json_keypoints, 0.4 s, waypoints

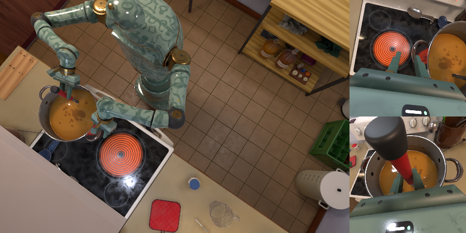R 519 -119 311, 78 20 -59, 25 -97 0, 25. L 559 141 300, 57 -3 -82, -4 -100 1, 36. Base. Camera 422 476 1338, -13 -9 -99, -59 81 1
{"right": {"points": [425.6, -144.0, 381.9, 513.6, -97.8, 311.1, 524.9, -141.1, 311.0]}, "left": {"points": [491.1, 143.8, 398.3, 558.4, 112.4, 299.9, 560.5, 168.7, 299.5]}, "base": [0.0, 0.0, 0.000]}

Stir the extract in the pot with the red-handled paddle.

{"right": {"points": [441.4, -55.1, 382.5, 532.3, -20.8, 311.3, 537.4, -40.1, 311.3]}, "left": {"points": [491.4, 144.6, 398.2, 558.7, 113.0, 299.8, 560.9, 169.3, 299.4]}, "base": [0.0, 0.1, 0.000]}
